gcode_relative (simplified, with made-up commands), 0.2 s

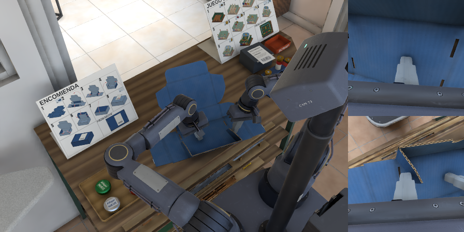R 361 -195 57, 7 25 -96, 28 92 26, 0. L 442 -81 16, -8 -27 -96, 27 92 -28, 0. Base. Camera -222 480 1150, 55 -36 -76, -59 -81 -3

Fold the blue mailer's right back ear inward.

T1 G91 G1 X6.3 Y-28.4 Z4.6
T2 G91 G1 X-0.2 Y-0.3 Z0.1
